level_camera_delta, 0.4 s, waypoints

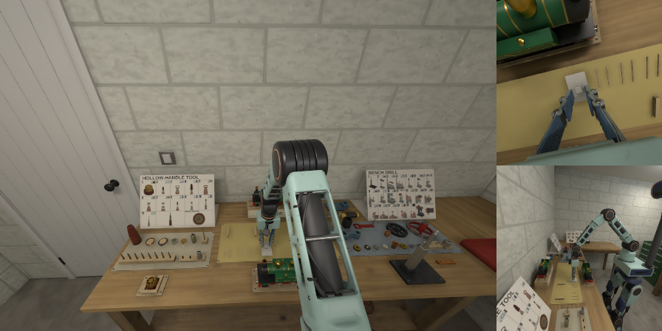R 87 705 525, 0 100 1, -100 1 -6, 28. Base. Camera 761, 0 48 88, 100 0 0

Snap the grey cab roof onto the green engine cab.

R501520500500501501500 B500500500
